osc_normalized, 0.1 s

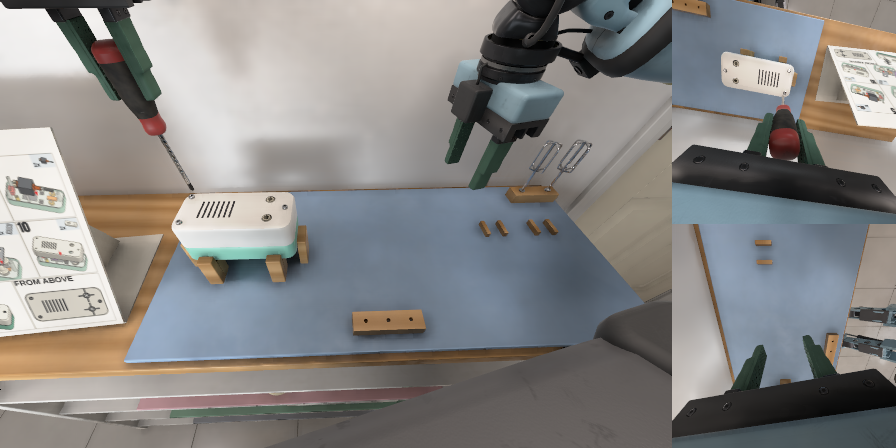R 440 -278 208, -1 0 -100, -100 0 1, 52. L 557 125 312, 0 -1 -100, 27 96 -1, 31. Base. Head -15 48. Camera 191 -20 429, 65 -17 -74, -26 -97 0

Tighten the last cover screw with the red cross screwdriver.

[0.000, 0.000, 0.000, 0.000, 0.000, 0.000, 0.06, 0.000, 0.000, 0.000, -0.003, 0.002, 0.305, 0.68, 0.000, 0.000, 0.000, 0.000, 0.000]
